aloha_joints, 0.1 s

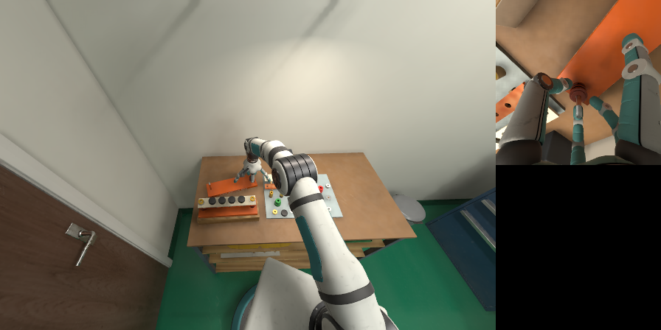R joints -39 67 59 0 54 14, 598 437 902, 0 0 -100, 91 42 0, 41, tips 0 -29 147, 96 -31 142, 16 23 146, -17 22 147, -97 -32 141. Torso joints 796. Base. Camera 15 220 1738, 60 25 -76, 39 -92 0
[-0.680, 1.177, 1.024, 0.003, 0.939, 0.240, 0.26, 0.000, -0.029, 0.147, 0.096, -0.031, 0.142, 0.016, 0.023, 0.146, -0.017, 0.022, 0.147, -0.097, -0.032, 0.141, 0.796, 0.000, 0.000, 0.000]

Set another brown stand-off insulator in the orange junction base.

[-0.677, 1.124, 1.064, 0.003, 0.954, 0.229, 0.32, 0.000, -0.033, 0.147, 0.109, -0.035, 0.133, 0.020, 0.027, 0.146, -0.020, 0.026, 0.147, -0.109, -0.036, 0.133, 0.796, 0.000, 0.000, 0.000]
